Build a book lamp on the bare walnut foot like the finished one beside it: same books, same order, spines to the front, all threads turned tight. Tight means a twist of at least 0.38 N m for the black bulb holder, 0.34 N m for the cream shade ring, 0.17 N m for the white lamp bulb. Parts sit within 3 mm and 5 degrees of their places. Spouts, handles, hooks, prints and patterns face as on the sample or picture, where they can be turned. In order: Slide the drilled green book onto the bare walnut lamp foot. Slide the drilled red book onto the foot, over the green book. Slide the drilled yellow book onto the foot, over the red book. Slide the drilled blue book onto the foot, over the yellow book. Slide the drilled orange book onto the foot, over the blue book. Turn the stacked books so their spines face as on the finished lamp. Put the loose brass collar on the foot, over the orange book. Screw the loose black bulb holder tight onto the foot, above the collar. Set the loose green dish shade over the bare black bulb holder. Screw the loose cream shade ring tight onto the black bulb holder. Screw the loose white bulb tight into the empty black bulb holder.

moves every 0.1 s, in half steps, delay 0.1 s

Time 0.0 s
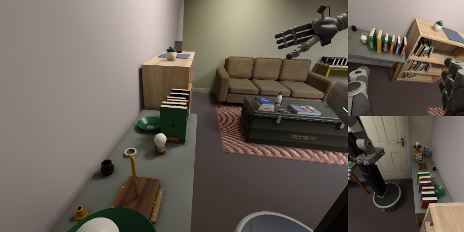C528 R630515450421552533522474594152t500408676i530590678m500590678r470590678e652411364

hold
B505500496
B518500487
B533499476
B542499470
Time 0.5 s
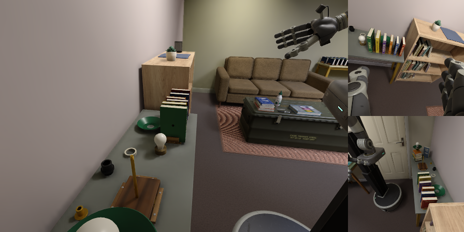C528 R629515453422551535525474593152t500408676i530590678m500590678r470590678e650411366

B540499472
B529499479
B512500490
hold
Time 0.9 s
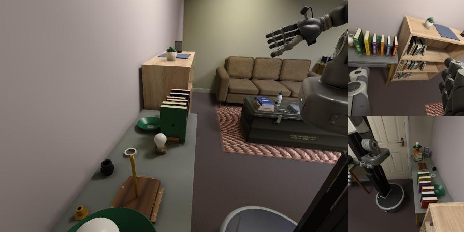C528 R623515463425552541532474591152t500408676i530590678m500590678r470590678e637411374

hold
hold
hold
hold
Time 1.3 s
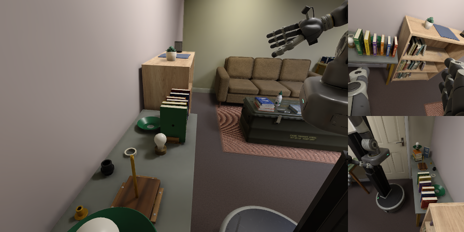C528 R623515463425552541532474591152t500408676i530590678m500590678r470590678e637411375

hold
hold
Rr500506497
Rr500517492
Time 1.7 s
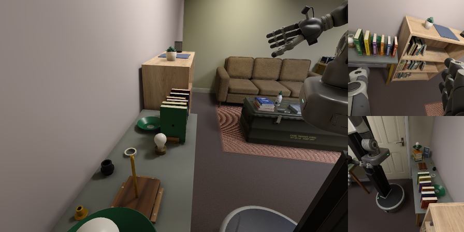C528 R623515463425552541532474591152t500408676i530590678m500590678r470590678e637411375

Rr500522488
Rr500522487
Rr500517488
Rr500513490
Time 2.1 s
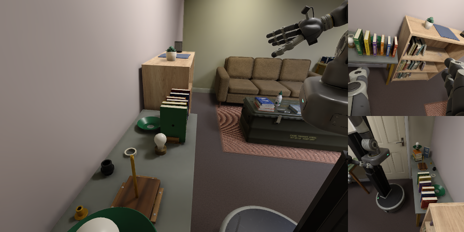C528 R623515463425552541532474591152t500407676i530590678m500590678r470615665e637411375

hold
hold
R489502498494500499500t500504500i500496500m500496500
R476506495485502499500t500505500i500495500m500495500
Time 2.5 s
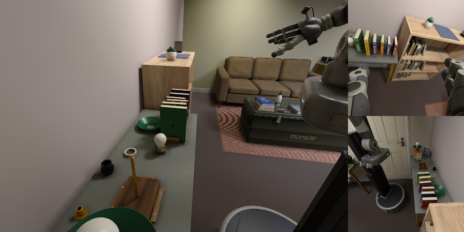C528 R623515463425552540532475591152t500408676i530590678m500590678r470624657e637411375

R457510491473504500500
R438514487461506500500t500506502i500496501m500496501r500499501
R421518486451506500500t500501500i500499500m500499500r500500499
R413522484445508500500t500506502i500495501m500495501r500499501
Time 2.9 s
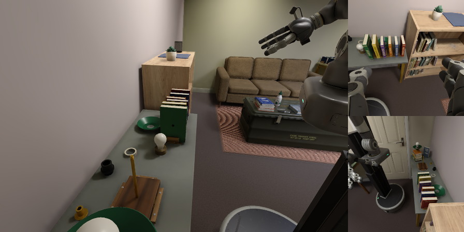C528 R612518460426560529535498594147t500414677i530584679m500584679r470624658e634410373

R410524483444510496500t500498499i500501499m500501499r500501499
R408524481443510494500t500498499r500504496
R405526478445512491500r500503497
R405528478448514489500r500503497
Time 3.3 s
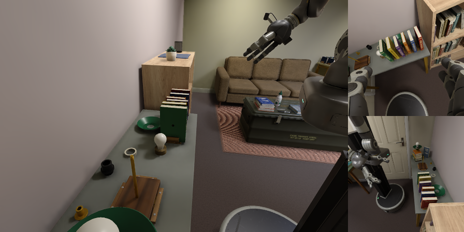C528 R592524455429571505542536583147t500414677i530584678m500584678r470623659e632411376

R405528476450516484500
R402528474451518482500
R400530473454518477500
R399532471455520473500
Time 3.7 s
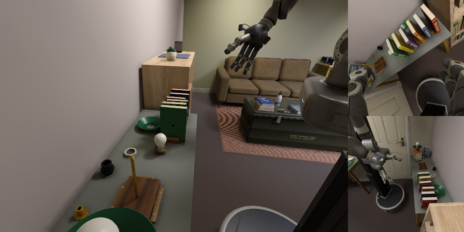C528 R570531449438577484557558558148t500413676i530584678m500584678r470622659e629413386

R397534469459522470500
R396538465462522467500
R398538463468524464500
R397540461472526463500
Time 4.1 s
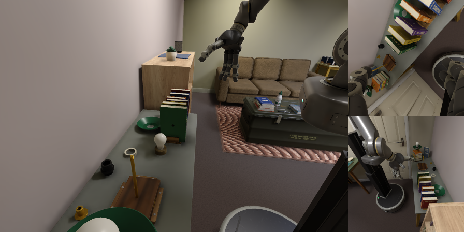C528 R548539442455583467579555529148t500413676i530585678m500585678r470622659e620417398

R395540459475528462500e427534542
R397542459477530462500
R397544459481530461500
R398546457485528460500
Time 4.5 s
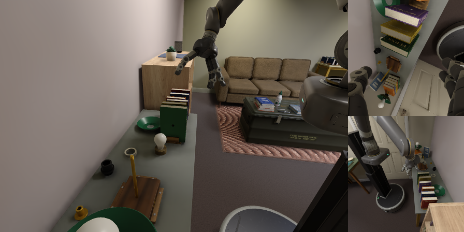C528 R525548432472587458595531502148t500413676i530585678m500585678r470622659e603425408

R405548457490526461500
R418550463493524467500
R441546472495518477500
R459540482497514484500
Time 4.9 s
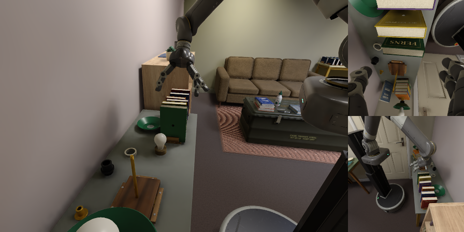C528 R505559423489588455598503482148t500413676i530585678m500585678r470622659e580438410

R478530493498508492500
R493520497
R500508500500500500500
hold
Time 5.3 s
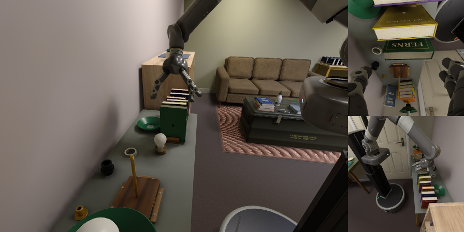C528 R501566422493588454597496478148t500413676i530585678m500585678r470622659e572445411

hold
hold
R502506500
R504514499
R506526499
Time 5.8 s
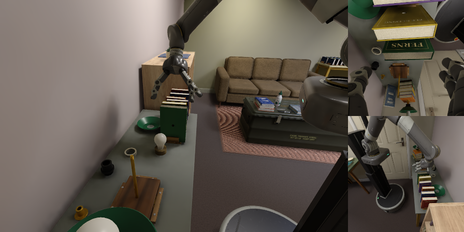C528 R501566422493588454597496478148t500413676i530585678m500585678r470622659e572445411

R506536499t500501500i500499500m500499500r500502498
R506544499t500504501i500496501m500497501
R504548499500502502500t500502500i500498500m500498500
R502548500t500504501i500497501m500496501r500502498e494526520
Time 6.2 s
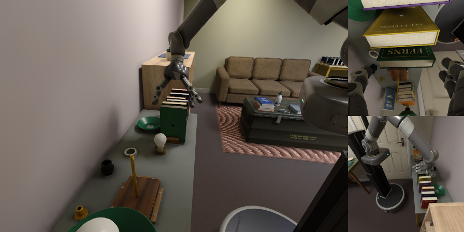C528 R503574421493588454597496478146t500414676i530583678m500584678r470621660e570448413

R500546500500500500500t500499500i500501500m500501500r500504497
R500540502t500499499m500501500r500505496
R500534500r500504497
R500524500
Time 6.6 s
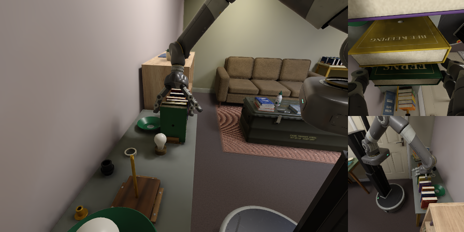C528 R503584422492588453597496478144t500415677i530582679m500583679r470624658e568454416

R500514500
hold
hold
Rt500505500i500497500m500497500
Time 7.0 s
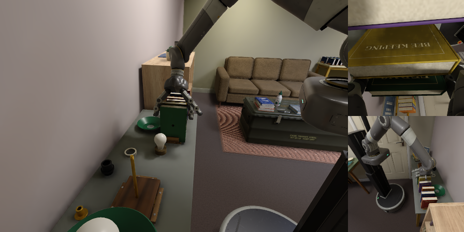C528 R503587422492588454597497477144t500415676i530583678m500583679r470625657e567456417

Rt500513500i500489500m500489500
hold
Rt500509500i500490500m500490500
Rt500493500i500490500m500501500
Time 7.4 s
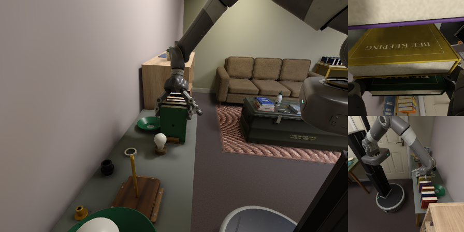C528 R503587421492588454597497477124t500426676i530572679m500573678r470625657e567456417

Ri500496500m500502500
Rt500508502i500495501m500492501r500497503
Rt500527503i500487501m500480501r500493506
Rt500538502i500478501m500473501r500493506
Rt500531501i500476501m500473501r500492506
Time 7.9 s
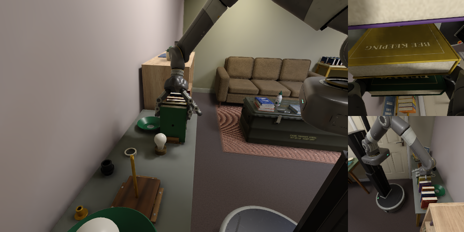C528 R503587421492588454597497477123t500426677i530569679m500572679r470622659e567456417

Rt500532500i500472500m500469500r500492506
Rr500492506
Rr500492505
Rr500492505
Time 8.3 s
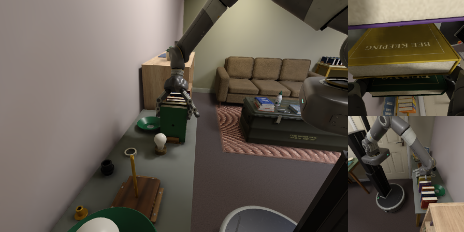C528 R503587421492588454597497477120t500428677i530569678m500572678r470612667e567456417

R500486500r500492505
R500468500r500492505
R501440496500498502500
R501416487505496505500
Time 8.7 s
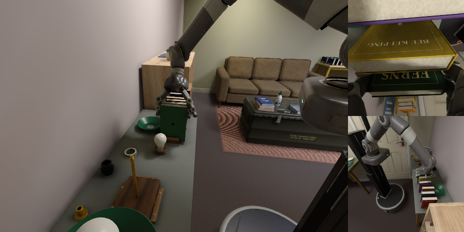C528 R503585421492588454597497477120t500428676i530569678m500572678r470603673e568454416

R498394472510488510500
R498394455515480513500
R499412439521474520500e552420438
R498428427524470525500
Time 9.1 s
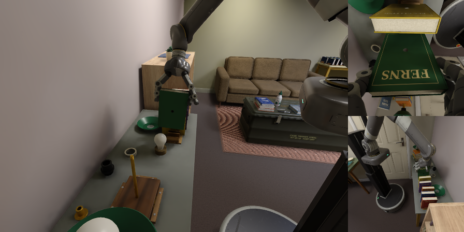C528 R502564416489591460599505486120t500428676i530569678m500572678r470600675e576438405

R499442420527468529500
R496452417529468531500
R496466417532468532500
R497480419532468534500
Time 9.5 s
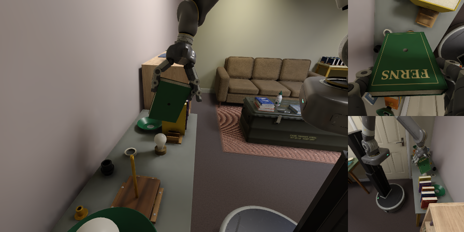C528 R502552399477594475595527513120t500428676i530569678m500571678r470600675e589423390

R498494425532470534500
R495504429532470534500
R493514432534472534500
R493520438536474533500
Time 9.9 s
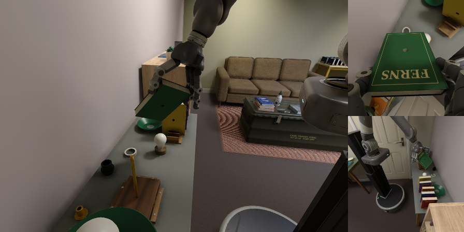C528 R500550382457590490579543543120t500428676i530569678m500571678r470600675e598417380

R492520442537476531500
R491522449537480529500
R490526453538482526500
R489528457542482526500
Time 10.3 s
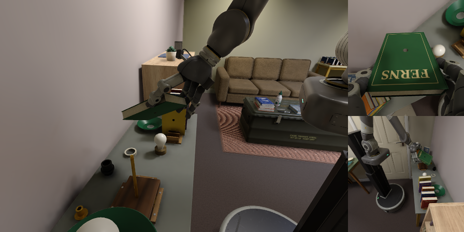C528 R498555369438578504558543569120t500428676i530569678m500571678r470600675e594417374

R487530460544482525500
R486532464544484525500
R486534466544488523500
R487532470542490522500
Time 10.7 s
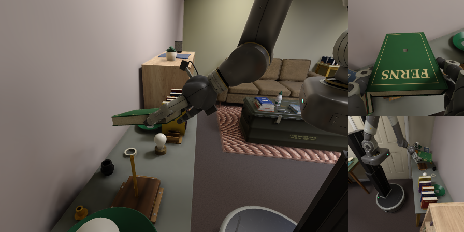C528 R495561361423562517541527587120t500428676i530569678m500571678r470600675e577425366

R489526476535490519500
R493518485523492513500
R496508493512496508500
R500502498505500505500
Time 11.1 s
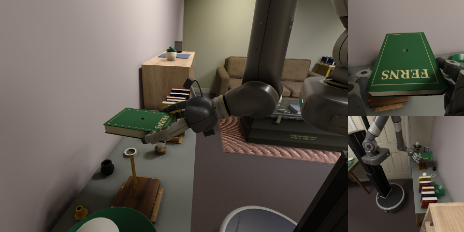C528 R492566355415546524531508595120t500428676i530569678m500571678r470600675e561438357

hold
hold
R500498500
R499498496500500502500
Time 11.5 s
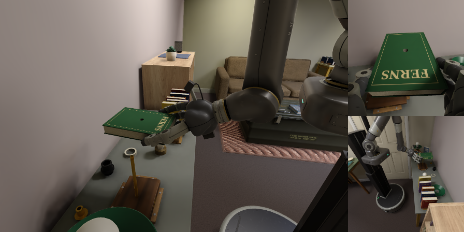C528 R492567355414545525531506595120t500428676i530569678m500571678r470600675e560439355

R500500490
R497502478
R494504462
R490506447498498502500
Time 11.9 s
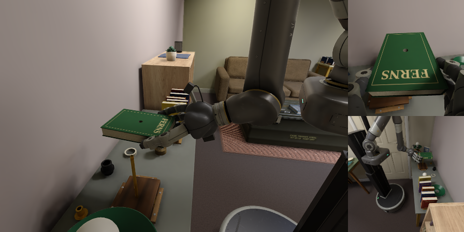C528 R491567351414544525531506595120t500428676i530569678m500571678r470600675e559440354

R489508433
R489510431
R491508439500500500500
R492504453
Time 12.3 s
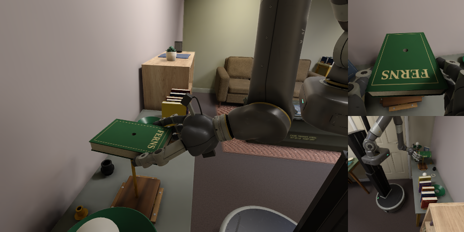C528 R489570337414544524530507595120t500428676i530569678m500571678r470600675e557444347

R496502470498498502500
R499500484
hold
hold
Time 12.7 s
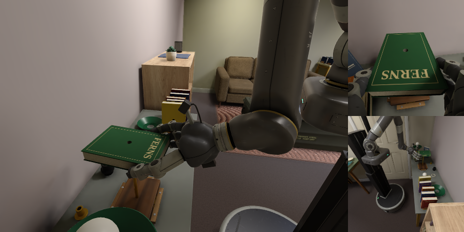C528 R488571331414545524530508595120t500428676i530569678m500571678r470600675e556446343

hold
hold
R500502502500500500500
R500506502
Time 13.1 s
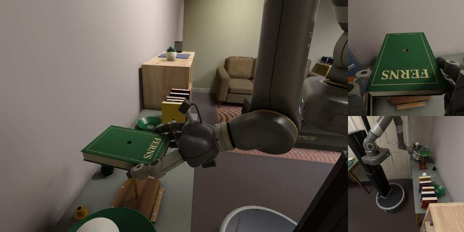C528 R488571331414545523530508595120t500428676i530569678m500571678r470600675e557445343

R501512504
R501516506
R499518506
R499518504
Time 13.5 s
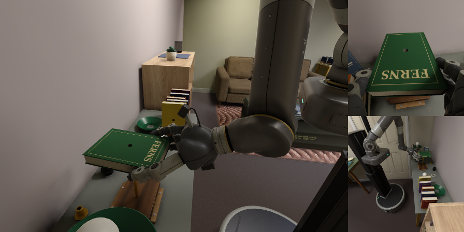C528 R488574332414545523530508595120t500428676i530569678m500571678r470600675e555448343

R502516502
R502512500
R500506498
R500504498500500500500
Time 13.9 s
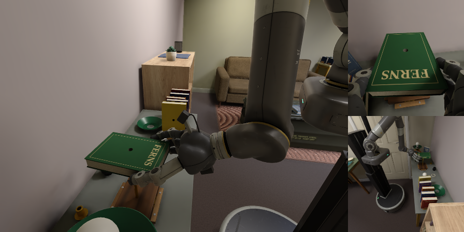C528 R488578332414545524530508595120t500428676i530569678m500571678r470600675e552451342

hold
R502498500
hold
hold
R502508500
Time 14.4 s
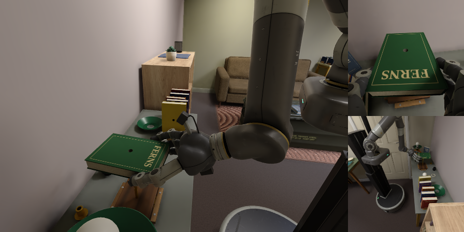C528 R488578332414546524530507595120t500428676i530569678m500571678r470600675e552451342

R502522500502500502500
R500546500502500500500
R502576500501500496500
R498592500503500495500
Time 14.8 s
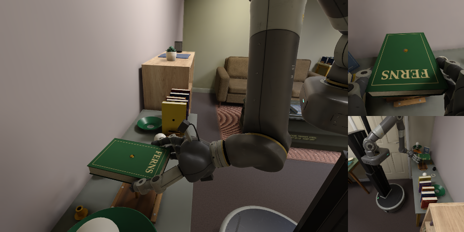C528 R488586332414546524530506595120t500428676i530569678m500571678r470600675e549456340

R502592500
R504592499502500498500
R502588500503500497500
R502574500
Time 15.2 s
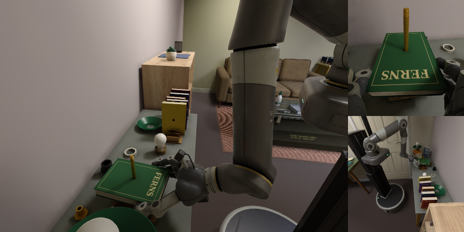C528 R488607332416547526531504595120t500428676i530569678m500571678r470600675e541475336

R502554500
R502532500500498500500t500530501m500468501r500499500e491532504
R500518500500498498500t500523501i500479501m500476501
R500508500t500508501i500493501m500492501r500499500
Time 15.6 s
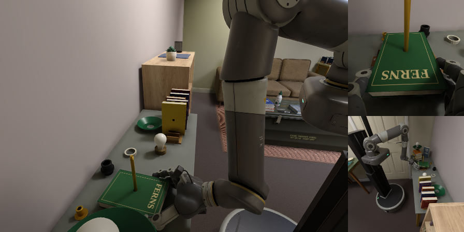C528 R488617332416548526531502595120t500428676i530569678m500571678r470599675e538488334

R502508500t500499500i500501500m500501500
Rt500498500i500502500m500502500r500499501
Rt500497500i500503500m500503500
Rt500496500i500503500m500504500r500499501
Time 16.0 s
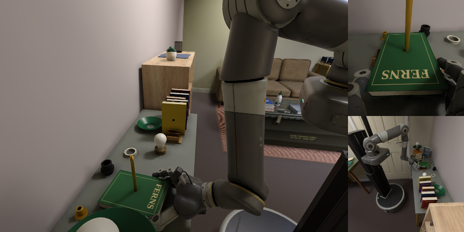C528 R487618332416548527531501595125t500425676i530572678m500573678r470599675e538488334

Rt500488500i500512500m500513500r500507496
Rt500490501i500513500m500515500r500518488
Rt500491500i500509500m500515499r500520487
Rm500510499r500518487
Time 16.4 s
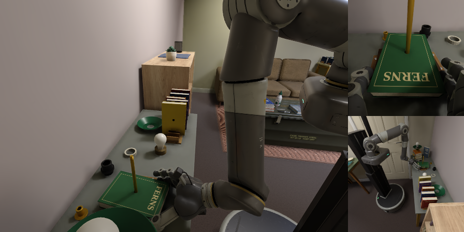C528 R487618332416548526530501595146t500415676i530585678m500584679r470610668e538488334

Rr500510492
Rm500502499
Rm500501499r500502498
Rm500500499
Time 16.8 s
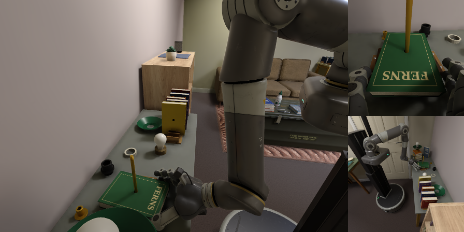C528 R488618332416548526531502595152t500412676i530586678m500590678r470624658e538488334

Rm500499500
Rm500498500
Rm500497500
Rm500497501
R504500501m500496501
R508496500m500496501
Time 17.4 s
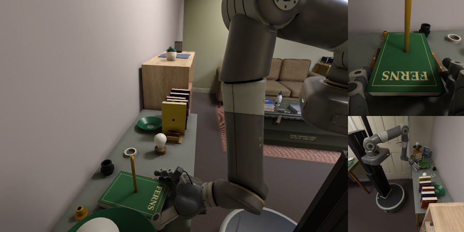C528 R488618332416548526531502595152t500412676i530586678m500589677r470624657e538488334

R520482496m500496501
R532464495m500498501
R541444499499500496500m500500501
R543428511498500492500t500504500i500496500m500496500
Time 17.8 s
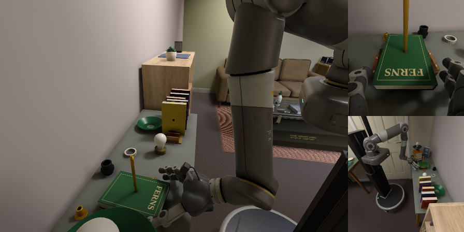C528 R493613332417549525530503595150t500412676i530586678m500585678r470624657e539484334

R533422538497498484500t500505500i500495500
R521424561493496475500
R511430579491496469500t500502500i500498500m500499500
R505436587493496469500t500509503i500493502m500493502r500495504
